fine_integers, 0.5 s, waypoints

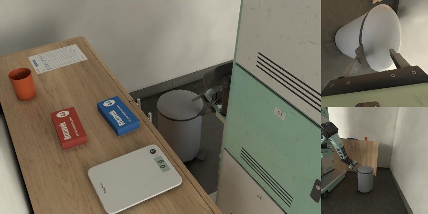R 680 -59 381, 62 39 -68, 57 36 74, 84. Camera -548 799 1589, 69 -35 -63, -47 -88 -2
67986,-5922,38124,12328,22503,9883,8436

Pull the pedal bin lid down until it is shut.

67980,-5943,37171,12295,22428,9990,8376
